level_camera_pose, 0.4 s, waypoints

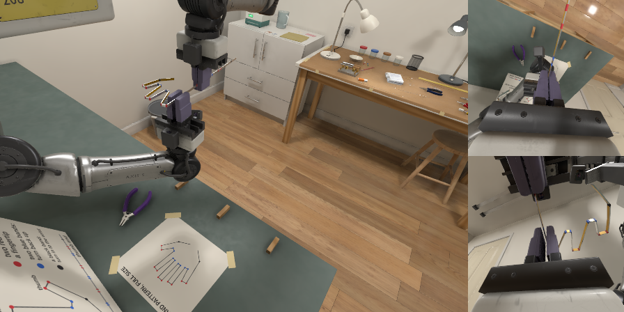R -88 265 476, 0 -100 -1, -90 0 44, 7. L -49 262 556, 0 100 0, 90 0 -44, 0. Camera 632, 6 65 76, 100 -9 0
R478566369500400499410500544007 L488566389500600500590500456000

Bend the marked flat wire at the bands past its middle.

R478566369500400499410500544000
